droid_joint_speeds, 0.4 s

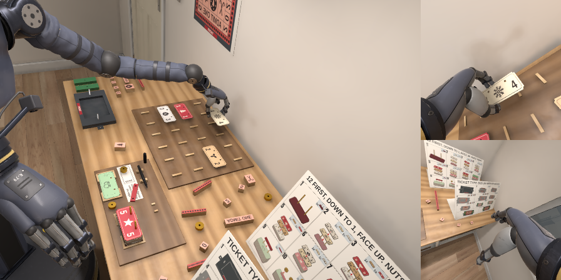R joints 72 44 -49 108 55 -97 47, 571 -214 407, 0 0 -100, 100 0 0, 96, tips 15 -12 123, 21 106 124, 4 106 125, -13 107 122, -28 104 102. L joints 18 45 5 62 21 -56 32, 528 662 91, 3 3 -100, -67 -74 -4, 47, tips 15 -14 124, 24 -77 125, 6 -77 125, -10 -42 57, -22 -41 52. Torso joints 791. Base. Camera 880 -425 882, -24 73 -64, 92 39 10

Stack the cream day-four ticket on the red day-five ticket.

[0.00, 0.00, 0.00, 0.00, 0.00, 0.00, 0.00, 0.00, 0.000, 0.000, 0.000, 0.000, 0.000, 0.000, 0.000, 0.000, 0.000, 0.000, 0.000, 0.000, 0.000, 0.000, 0.000, -0.32, -0.10, 0.05, 0.91, -0.22, -0.58, 0.43, 0.66, 0.000, 0.000, 0.000, 0.000, 0.000, 0.000, 0.000, 0.000, 0.000, 0.000, 0.000, 0.000, -0.001, -0.004, -0.004, 0.000, 0.000, 0.000, 0.000]
